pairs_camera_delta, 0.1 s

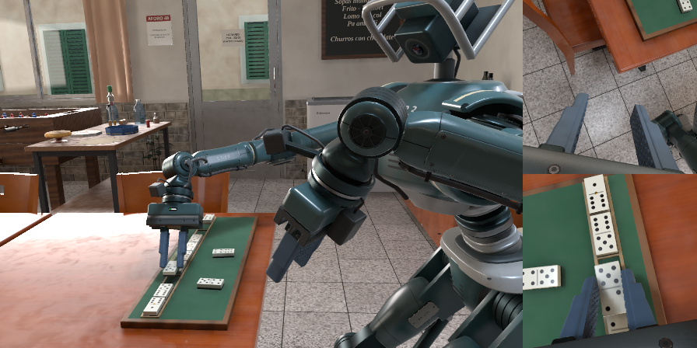R -185 182 908, -2 94 -33, -100 1 8, 24. L 35 110 547, -37 78 51, 62 -20 76, 44. Base. Camera 1187, -3 -97 -23

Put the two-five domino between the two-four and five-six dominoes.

R: position x=-1 y=+2 z=-4 rotation rx=+0.0 ry=+0.0 rz=+0.0 grip=-10 | L: position x=+0 y=+0 z=+0 | base forward=+0 left=+0 turn_left=+0.0
